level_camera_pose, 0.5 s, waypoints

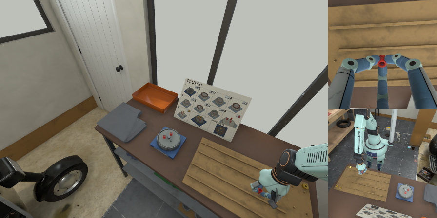R 415 667 185, 1 100 0, -44 1 90, 10, tips 0 -14 146, 12 7 145, -10 6 145. Base. Camera 776, 0 70 72, 100 0 0
R604667296501600500456501590010t500500500i500500500m500500500 B500500500

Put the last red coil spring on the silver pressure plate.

R568664324500600500456500590000t500512494i487491493m513490492
